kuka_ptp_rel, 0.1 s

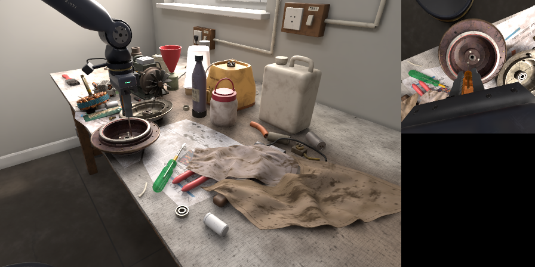R joints -1 55 75 0 50 5, 581 11 133, 0 0 -100, 7 100 0, 19. Torso joints 570. Base. Camera 348 -702 461, 50 71 -49, 82 -58 0

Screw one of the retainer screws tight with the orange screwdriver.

PTP_REL {A1 0.02, A2 0.11, A3 -0.22, A4 -0.03, A5 0.17, A6 -12.56}
GRIP(0.1)
